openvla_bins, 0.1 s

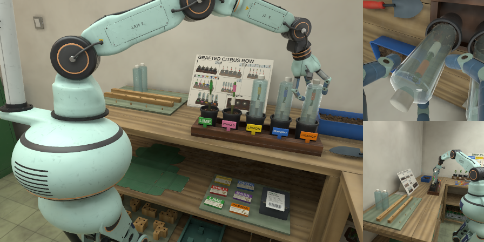R 486 -110 942, 45 76 46, -66 -7 75, 67, tips 0 -43 146, 35 20 146, -36 20 146. Base. Camera 474, 2 -92 -39

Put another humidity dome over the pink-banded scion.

126 121 124 128 127 128 136 128 128 128 128 128 128 128 128 128 128 128 128
